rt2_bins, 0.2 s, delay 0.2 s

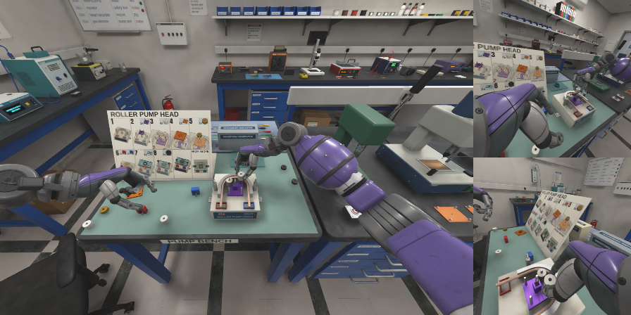R 522 -15 128, -33 33 -89, 72 69 -1, 10, tips 16 28 124, 16 61 126, 7 45 62, -11 43 56. L 382 246 186, -17 -68 -71, -97 25 -1, 25, tips 15 -19 124, 15 -75 126, 6 -44 74, -10 -40 66. Base. Head 0 41. Camera 135 0 545, 75 0 -66, 0 -100 0

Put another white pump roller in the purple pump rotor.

0 128 128 125 128 128 128 255 128 128 128 128 128 128 128 128 128 128 128 128 128 128 128 128 128 128 189 128 128 128 128 128 128 128 128 128 128 128 128 128 128 128 128 128
